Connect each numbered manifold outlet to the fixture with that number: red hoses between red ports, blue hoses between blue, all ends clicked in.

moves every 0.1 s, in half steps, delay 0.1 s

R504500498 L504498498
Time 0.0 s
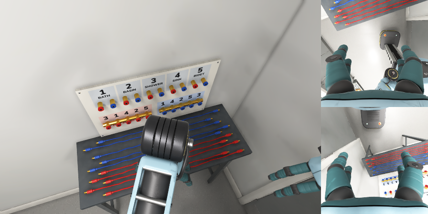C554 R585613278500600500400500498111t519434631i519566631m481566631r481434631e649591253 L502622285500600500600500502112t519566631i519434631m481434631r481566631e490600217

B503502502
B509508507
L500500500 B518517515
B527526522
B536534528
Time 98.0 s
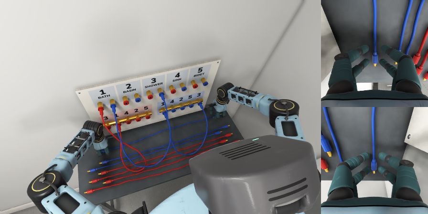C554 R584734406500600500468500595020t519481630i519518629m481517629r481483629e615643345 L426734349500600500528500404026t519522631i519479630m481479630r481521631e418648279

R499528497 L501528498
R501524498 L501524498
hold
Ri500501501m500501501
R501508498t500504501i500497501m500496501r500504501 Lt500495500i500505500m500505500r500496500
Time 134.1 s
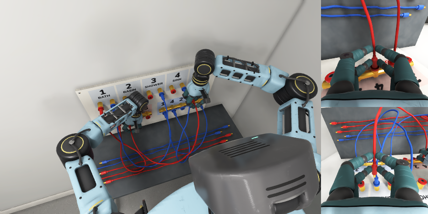C554 R536657371500600500403500475002t519491629i519509629m481512629r481488629e609613349 L463705365474597496407474475002t519508629i519490630m481489630r481512630e435635304

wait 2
L502500494t500472480i500542465m500541465r500458466
Lt500481488i500531479m500531479r500468479
Lt500500498i500508496m500508496r500491496
L502498492t500512501i500490501m500491501r500508501
L507492477t500514502i500487502m500488502r500510502e493490496
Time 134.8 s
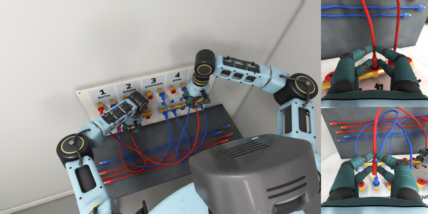C554 R536657370500600500403500475002t519491629i519509629m481512629r481488629e609613348 L463705365474597496407474475003t519509629i519490629m481488630r481513630e436635304

L517484459t500514502i500485502m500488501r500511501
L529468442498498499500t500506501i500492501m500492501r500507501
L543454432498496499500i500497500m500498500r500502500
L551436424496492499500t500499500
L556424421497490497500i500501500
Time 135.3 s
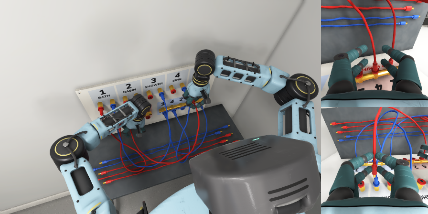C554 R536657370500600500403500475002t519491629i519509629m481512629r481488629e609613348 L467700357474597496407474474030t519523631i519477631m481477631r481523631e432633302

L556412423498490493500
L551404426499490491500e485464489
L548398429499490489500
R497498497 L543398430502490488500e486450485
R488502498500498500500 L537404424504486487500e479442474
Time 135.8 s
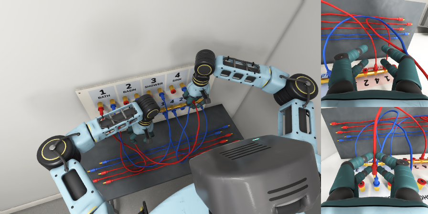C554 R536657370500600500403500475002t519491629i519509629m481512629r481488629e609613348 L478682341479598494408479468028t519522631i519478631m481477631r481523631e428626299

R475506498500496500500 L527416421505478483500e472450464
R460512500500494500500 L512440422506470481500
R446514504502492501500 L497466430509466480500
R438520512504492501500 L488486439508466482500
R437526520506494502500 L486494451507470485500
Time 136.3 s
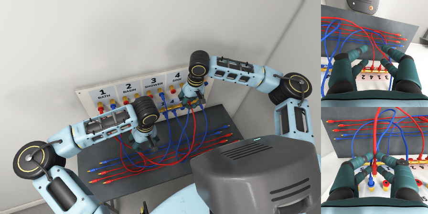C554 R531659371500600500404500472002t519491629i519509629m481512629r481488629e604613350 L483666326492600498413491452028t519522631i519478631m481477631r481523631e421618290

R451526522508496502500 L490498465504478489500
R467520519 L496498480502486492500
R486510512
hold
hold
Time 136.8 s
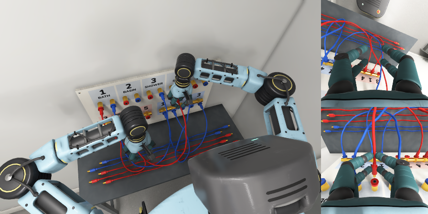C554 R520664375499600503405500469002t519491629i519509629m481512629r481488629e594615352 L481666319500600501421501439028t519522631i519478631m481477631r481523631e415619281

L501500496
hold
R501500498502500501500
R498498506
R495496515504500501500
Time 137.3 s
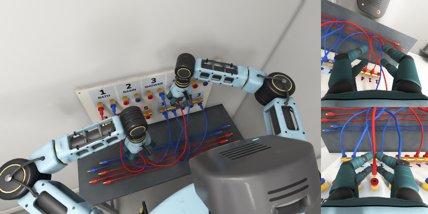C554 R520664375499600503405500469002t519491629i519509629m481512629r481488629e594615352 L481666319500600501421500439028t519522631i519478631m481477631r481523631e415619281

R495496522
R493498521
R494500519
R495500517
R498498512
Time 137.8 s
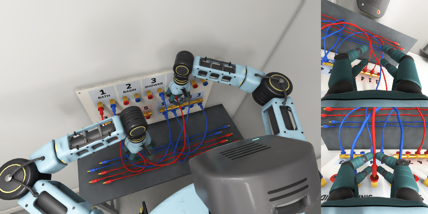C554 R519664380498600505405500469002t519491629i519509629m481512629r481488629e592615352 L481666319500600500421500439028t519522631i519478631m481477631r481523631e415619281

hold
hold
R499500504
hold
R498500506t500521488i500469479m500466478r500534478
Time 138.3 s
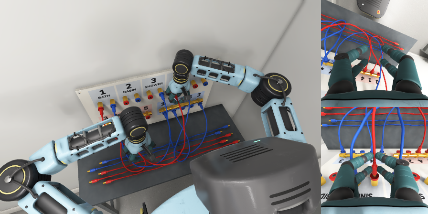C554 R519663381498600505405500469002t519491629i519509629m481512629r481488629e591616352 L481666319500600501421500439028t519522631i519478631m481477631r481523631e415619281

R496502513t500527482i500462468m500459467r500541467
R492504525t500528481i500461467m500458466r500542466
R490506532m500458465r500542465
R490508539
R490508537i500461466
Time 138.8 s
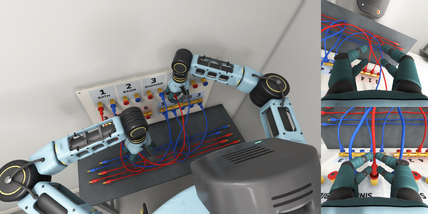C554 R518664382499600505405500469002t519491629i519509629m481511629r481488629e589616352 L482666318500600501421500439028t519522631i519478631m481477631r481523631e415619281

R493508529
R497506516
R500504506
R503502497e520492498
R505500491e515490499
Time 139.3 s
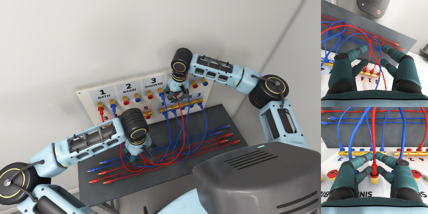C554 R518663383498600505405500469002t519491629i519509629m481511629r481488629e588616352 L482666318500600501421501439028t519522631i519478631m481477631r481523631e415619281

R505500491
R503500490
hold
hold
R502500494i500461467m500459466r500542466
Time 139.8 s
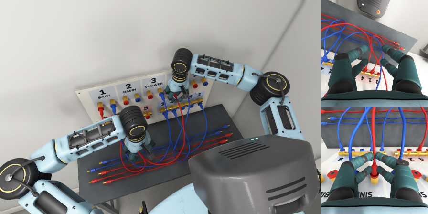C554 R518663383498600505405500469002t519491629i519509629m481511629r481488629e590615352 L481666319500600500421500439028t519522631i519478631m481477631r481523631e415620281

R501500496t500520488i500470479m500467478r500533478
Rt500502498i500492496m500490495r500511495
R504496493t500489502i500511502m500508501r500492501
R508480482500502500500t500486503i500514503m500511502r500490502 L499500497500498500500
R518462464498504499500t500485503i500517503m500512502r500489502 L493500496500496500500
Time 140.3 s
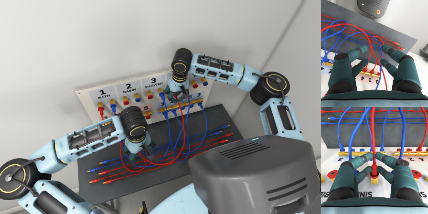C554 R518663383498600505405500469004t519489629i519509629m481513629r481487630e590615352 L481666319500600501421500439028t519522631i519478631m481477631r481523631e415619281

R540456439496516501500t500494501i500509501m500508501 L473504487500488500500
R564462417492528499500i500503500m500503500r500497500 L450506480500480500500
R588476408492538499500t500502500i500499500e591494485 L431510474499472502500
R605490414492544498500m500499500r500501500e604496476 L423512471499468502500
R620508433494544498500t500501500e613506467 L421512471499468502500
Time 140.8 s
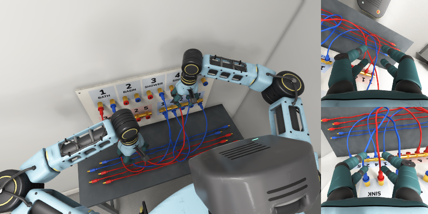C554 R527656370499600503402499482029t519477631i519523631m481523631r481477631e601613350 L474667317500600500427501431028t519522631i519478631m481477631r481523631e412621273

R630524453494546498500e619516456 L421512471500468500500
R634534467496544499500 L423512471499470502500
R636538474496544499500 L425512472499470502500
R636538476496544499500 L425512472499470502500
R635540478498544499500 L425512472499470502500
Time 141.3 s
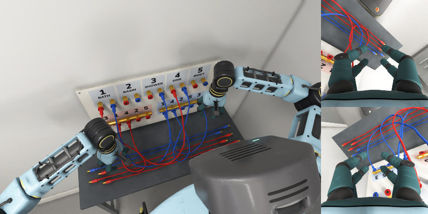C554 R553661360499600501401499514028t519478631i519522631m481522631r481478631e627616340 L457670311500600500445500416028t519522631i519478631m481477631r481523631e407623253

R633542477499546497500 L423514471499468502500
R631546478499546497500 L425520472499468502500
R621558482499546497500 L428536475499466502500
R609570488499548497500 L433556479499464502500
R590588495499548497500 L442580484499460502500
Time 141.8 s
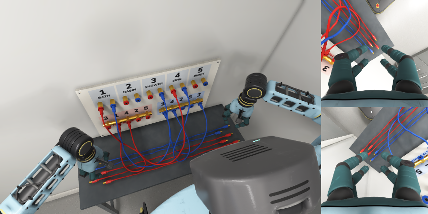C554 R581670356499600501411499546027t519478631i519522631m481522631r481478631e648623318 L440674306500600500466500406028t519522631i519478631m481477631r481523631e408625236

R572598504501548498500 L449600488499458502500
R554610509501546498500 L459618491502456501500
R542614513501546498500 L464628493502456501500
R536616513500546500500 L466634494502456501500
R531618514500546500500 L470634495501456503500
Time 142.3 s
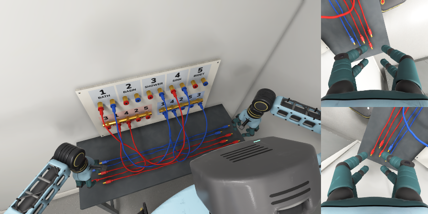C554 R596692357500600500433500574027t519478631i519522631m481522631r481478631e653627307 L429696303500600500497500400028t519522631i519478631m481477631r481523631e410626231

R529618513502544501500 L478632495501458503500
R527616513503540499500 L492624499502462501500
R520606509503530499500 L522602509502472501500
R511594504502518501500 L553574519502482501500e492524565
R503578499 L576550524e497526570
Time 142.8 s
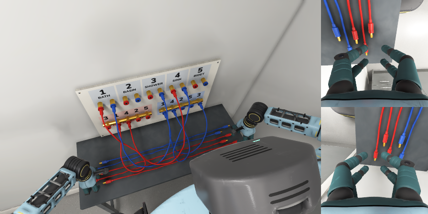C554 R602717360500600500458500591027t519478631i519522631m481522631r481478631e652629311 L426723303500600499526499404028t519522631i519478631m481477631r481523631e408631239

R499566497 L582532526
R499548497 L569522520
R499532497e490506520 L550514514
R499516497e491502514 L525508506
R499506497e495498509
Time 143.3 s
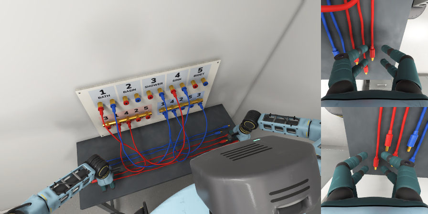C554 R603731360500600500461500592027t519478631i519522631m481522631r481478631e649632316 L440731308499600500530500405028t519522631i519478631m481477631r481523631e408636251

R499500497 L503500499
hold
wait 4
R498498499 L498498499
hold
hold
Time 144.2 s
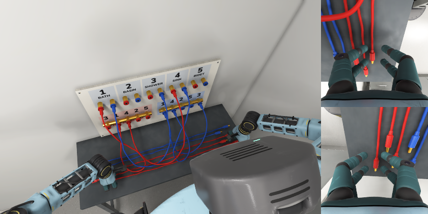C554 R602731360500600500461500592027t519478631i519522631m481522631r481478631e648632317 L442731309500600500530500405028t519522631i519478631m481477631r481523631e408637252

R501498498
hold
L501500498
R501504498 L503504499
R499512496 L504512501501498498500
R499520496 L506522502
R499526496 L504528501
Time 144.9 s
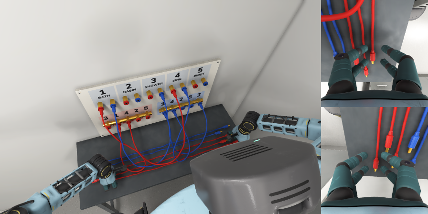C554 R602732360500600500461500592027t519478631i519522631m481522631r481478631e648632318 L442732309500600500530500405028t519522631i519478631m481477631r481523631e408637253

R501528496 L503530499
R499528496 L501528498
R501522498 L499522497
L499514496
Rt500505500i500495500m500495500r500505500 Lt500496500i500503500m500504500r500495500
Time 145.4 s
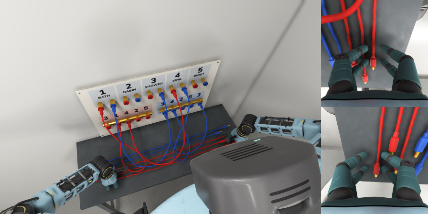C554 R602737360500600500461500592027t519478631i519522631m481522631r481478631e647634320 L442737310500600501531501405027t519522631i519479630m481478631r481523631e409639255

Li500503501
Lt500496500r500495500
Rt500505500i500495500m500495500r500505500 Lt500496500i500503500m500504500r500496500
Rt500505500i500495500m500495500r500505500 Lt500496500i500505500m500504500
Rt500505500i500495500m500495500 Lr500496500
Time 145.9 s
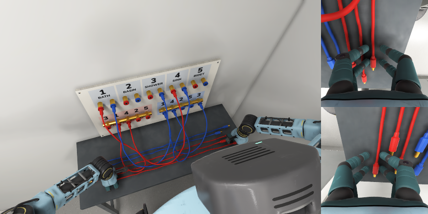C554 R602737359500600500461500592019t519482631i519518631m481518631r481481631e646634320 L442737309500600500531500405022t519518631i519480631m481482631r481519631e409639256

Rt500505500i500495500m500495500r500505500 Lt500496500m500504500
Rt500505500i500495500m500495500r500505500 Lt500496500i500504500r500496500
Rt500505500i500495500m500495500 Li500504500m500504500
Rt500505500i500495500m500499500r500501500 Lt500496500i500504500r500501500
Rt500505500i500495500r500500499 Lt500496500i500504500m500499500
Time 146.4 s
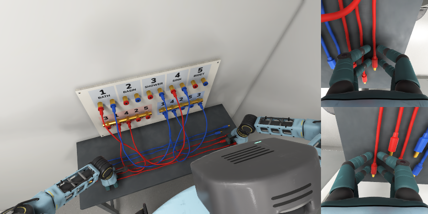C554 R602737360500600501462499592007t519490631i519513631m481513631r481484631e646634320 L442737309500600500531500405012t519513631i519485631m481486631r481516631e409639256

Rt500505500i500494500 Li500504500
Rt500505500 Lt500496501
R501510498t500502499i500498499 Li500499501
Rt500510495i500485493m500485494r500514495 Lt500496501r500502501
Rt500518490i500472484m500473486r500526488 Lt500495500i500498500m500499501
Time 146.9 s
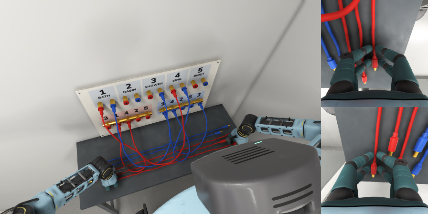C554 R602737360499600501461499592003t519492632i519512632m481513631r481484631e647634320 L442737309501600500531500405004t519508631i519487631m481485631r481517630e409639255

Rt500524486i500464477m500466479r500533481 Lt500495500
Rm500467479 Lt500494500
Rt500524486
Lt500495497i500509497m500508497r500492497
Lt500487492i500523490m500521490r500478491
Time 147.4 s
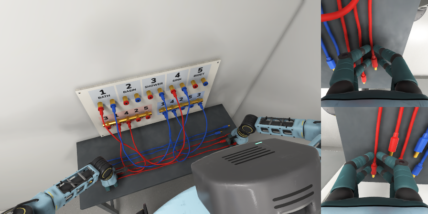C554 R602737359499600501461499592002t518493631i519511631m481511631r481486630e646634320 L442737309501600500530500405004t519504632i519484631m481485631r481518631e409639255

Lt500480487i500534481m500532482r500468483
R500508500 L499508502t500477486i500535479m500532481r500469482
R501496498 L497496501m500531481
R498482493 L496480499
R494466479 L493466489
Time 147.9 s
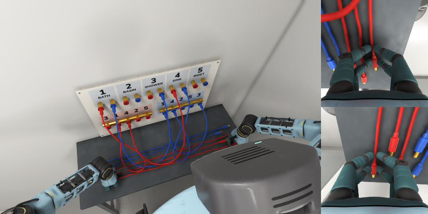C554 R602737359499600500461499592002t518493631i519511631m481511631r481486630e647634320 L442737309501600500531500405003t519505631i519486631m481489630r481513630e409639255

R489454463 L489454474
R489452450 L488454465
R488458452 L489460467
R491472468 L492474479
hold
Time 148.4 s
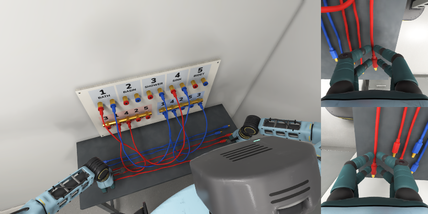C554 R600729353500600501461499592002t518493631i519511631m481511631r481486630e651631313 L440729305500600501531500405003t519505631i519486631m481489630r481513630e408635247

hold
hold
hold
hold
hold
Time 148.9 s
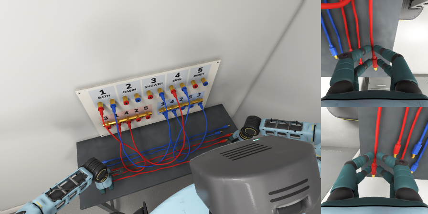C554 R599727351500600500461500592002t518493631i519512631m481511631r481486630e651631312 L440728304500600500531500405003t519505631i519486631m481489630r481513630e408634245

R501500496 L499500496
R501502496
hold
hold
hold
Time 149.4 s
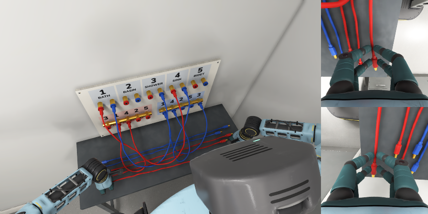C554 R599728351500600500461500592002t518493631i519512632m481511631r481486630e651631312 L440728304500600500531500405003t519505631i519486631m481489630r481513630e408634245

R502486486500496500500 L508486482500506500500
R506472475500488500500 L515474465500514500500
R505462464500474500500 L521464452500526500500
R498460460500464500500 L522458450500536500500
R483452467500458500500 L517446466500542500500
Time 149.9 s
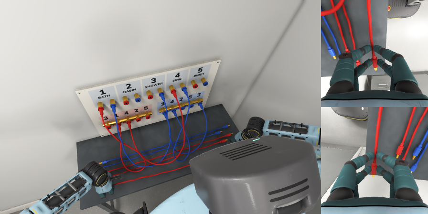C554 R600723347500600500453500588002t518493631i519512632m481511631r481486630e653629308 L442723298500600500521500402003t519505631i519486631m481489630r481513630e408632241

R464442480500456500500 L511434485498546499500
R448430492500456500500 L505420506498546499500
R437422499500456500500 L499410516498546499500
R432418502498456499500 L497402522498546499500
R430416501498456499500 L497400522497548497500
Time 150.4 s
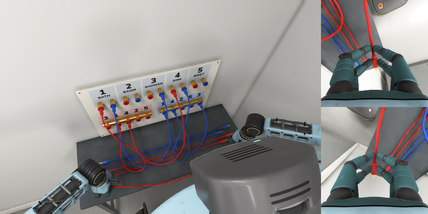C554 R591709344500600501427499569002t518493631i519512632m481511631r481486630e654628306 L444707297500600500488500401002t519505631i519486631m481489630r481513630e409628233

R429416500498456499500 L497400522497548497500
R425416499497454501500 L497400524498548499500
R415422496499454502500e456488578 L496404526502546501500
R403430488499454504500e444482589 L496410526502544501500
R388448481501458504500e427482597 L494424525502538501500
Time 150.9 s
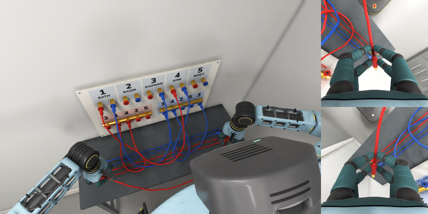C554 R574692344500600500409500541002t518493631i519512632m481511631r481486630e648628319 L443686302500600499454500411002t519505631i519486631m481489630r481513630e409626234

R377466471500460506500e412484600 L493440523500532500500e496498518
R370482465501464509500e398488598 L493454523500526500500e497498524
R368492460501468509500 L493466521500524500500e497498524
R368496460499470510500 L494470519500520500500e497496524
R368500458499470510500 L494472519500520500500e499496523
